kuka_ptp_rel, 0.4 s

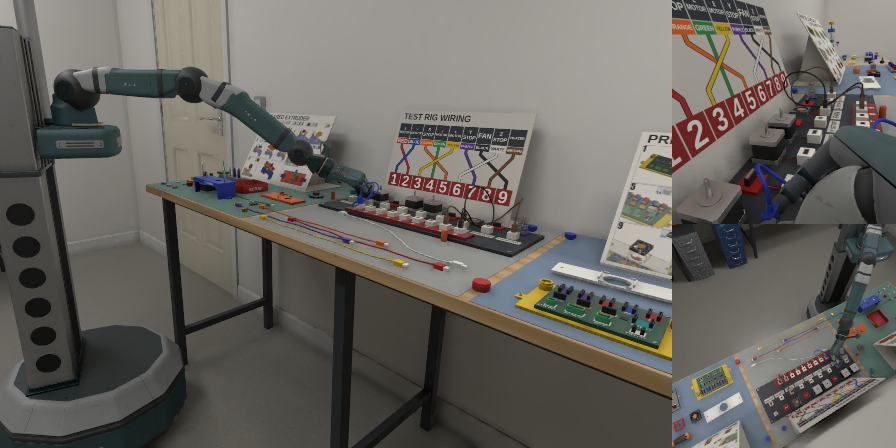R joints 29 80 46 -6 57, 815 -385 45, 71 18 -68, 32 -95 8, 1, tips 16 37 124, 15 61 125, 7 45 62. Torso joints 642. Base. Camera 175 -1449 297, 43 86 -27, 90 -44 3

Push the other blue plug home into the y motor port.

PTP_REL {A1 0.01, A2 0.22, A3 0.08, A4 -0.30, A5 -0.01}
GRIP(0.0)
